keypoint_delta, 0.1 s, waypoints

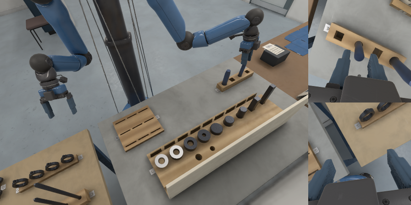R -474 555 404, 7 87 -49, -99 0 -15, 94. L 440 613 723, 12 98 -13, -72 0 -69, 33. Base. Camera 760, -9 79 61, 99 11 0

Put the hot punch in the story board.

R500500500499501500499501501 L499516499501501499501501499 B500500500
